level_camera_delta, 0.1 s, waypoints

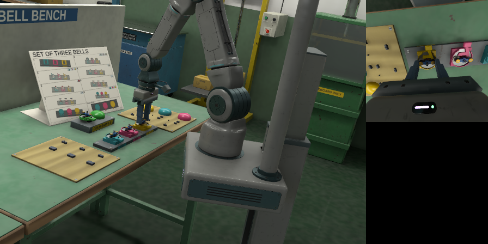R -72 550 1575, 0 100 0, -44 0 -90, 41. Base. Camera 595, 5 32 94, 99 -15 0

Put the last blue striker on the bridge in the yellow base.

R500501500500501500510 B500500500
